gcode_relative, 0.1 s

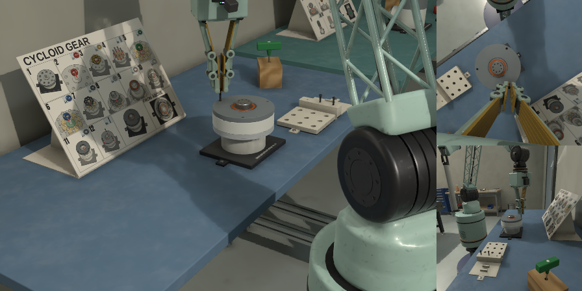R -98 -636 164, 0 1 -100, 93 -36 0, 7. Base. Camera 691 471 653, -52 -73 -44, -81 58 -2

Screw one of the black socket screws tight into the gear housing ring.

G91 G1 X0.0 Y0.0 Z-6.5 A0.0 B0.0 C0.0 S0.0
